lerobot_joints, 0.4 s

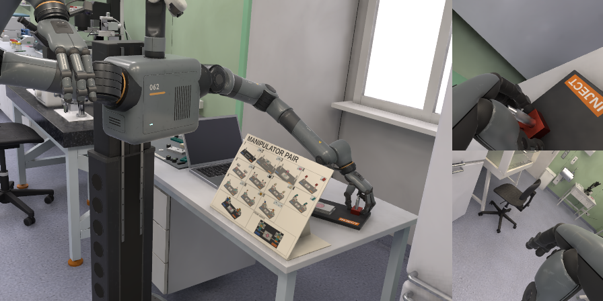R joints 107 142 -74 112 -72 87 -173, 337 -447 532, 0 0 -100, 98 -19 0, 96, tips 17 -13 122, 29 106 123, 6 107 125, -18 107 121. L joints 7 75 -34 84 58 -27 27, 537 559 34, 0 1 -100, -99 -15 0, 37, tips 17 -21 124, 26 -74 124, 6 -73 124, -13 -42 58. Torso joints 680. Base. Camera 1141 -927 715, -61 73 -31, 75 66 7
{"right_j1.pos": 106.5, "right_j2.pos": 142.3, "right_j3.pos": -73.5, "right_j4.pos": 112.4, "right_j5.pos": -72.2, "right_j6.pos": 87.2, "right_j7.pos": -172.8, "right_grip.pos": 100, "right_thumb_x.pos": 16.9, "right_thumb_y.pos": -12.7, "right_thumb_z.pos": 121.9, "right_index_x.pos": 29.1, "right_index_y.pos": 106.0, "right_index_z.pos": 123.5, "right_middle_x.pos": 5.6, "right_middle_y.pos": 107.0, "right_middle_z.pos": 124.6, "right_ring_x.pos": -18.0, "right_ring_y.pos": 106.8, "right_ring_z.pos": 121.1, "left_j1.pos": 6.9, "left_j2.pos": 75.1, "left_j3.pos": -34.0, "left_j4.pos": 84.1, "left_j5.pos": 58.1, "left_j6.pos": -27.1, "left_j7.pos": 26.9, "left_grip.pos": 38, "left_thumb_x.pos": 16.8, "left_thumb_y.pos": -20.6, "left_thumb_z.pos": 123.8, "left_index_x.pos": 26.0, "left_index_y.pos": -73.8, "left_index_z.pos": 124.4, "left_middle_x.pos": 5.6, "left_middle_y.pos": -73.4, "left_middle_z.pos": 124.5, "left_ring_x.pos": -13.4, "left_ring_y.pos": -41.8, "left_ring_z.pos": 57.5, "t1.pos": 679.5, "forward.pos": 0.0, "left.pos": 0.0, "turn_left.pos": 0.0}

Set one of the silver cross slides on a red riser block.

{"right_j1.pos": 106.6, "right_j2.pos": 142.3, "right_j3.pos": -73.6, "right_j4.pos": 112.4, "right_j5.pos": -72.1, "right_j6.pos": 87.2, "right_j7.pos": -172.8, "right_grip.pos": 100, "right_thumb_x.pos": 16.8, "right_thumb_y.pos": -12.7, "right_thumb_z.pos": 121.9, "right_index_x.pos": 29.1, "right_index_y.pos": 105.9, "right_index_z.pos": 123.5, "right_middle_x.pos": 5.6, "right_middle_y.pos": 107.0, "right_middle_z.pos": 124.6, "right_ring_x.pos": -18.0, "right_ring_y.pos": 106.8, "right_ring_z.pos": 121.1, "left_j1.pos": 6.3, "left_j2.pos": 77.1, "left_j3.pos": -33.1, "left_j4.pos": 86.1, "left_j5.pos": 59.1, "left_j6.pos": -27.9, "left_j7.pos": 27.5, "left_grip.pos": 42, "left_thumb_x.pos": 16.8, "left_thumb_y.pos": -17.9, "left_thumb_z.pos": 123.8, "left_index_x.pos": 26.0, "left_index_y.pos": -75.6, "left_index_z.pos": 124.4, "left_middle_x.pos": 5.6, "left_middle_y.pos": -74.8, "left_middle_z.pos": 124.5, "left_ring_x.pos": -13.4, "left_ring_y.pos": -40.5, "left_ring_z.pos": 65.1, "t1.pos": 679.6, "forward.pos": 0.0, "left.pos": 0.0, "turn_left.pos": 0.0}
